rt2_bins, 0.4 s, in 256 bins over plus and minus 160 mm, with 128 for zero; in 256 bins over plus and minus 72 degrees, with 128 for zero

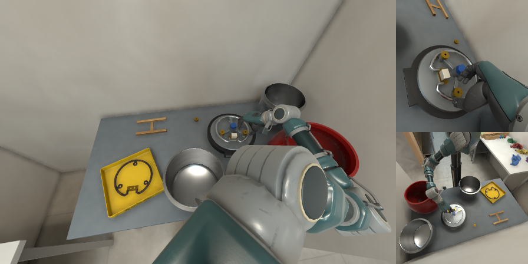R 199 -531 126, 0 0 -100, 100 -7 0, 41, tips 15 19 125, 24 74 126, 6 75 125, -10 40 66, -22 39 60. Base. Head -48 56. Camera 97 -58 734, 38 -41 -83, -74 -67 0

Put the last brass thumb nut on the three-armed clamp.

0 145 131 149 128 128 133 154 128 129 128 128 128 128 128 128 128 128 128 128 128 128 128 128 128 128 128 128
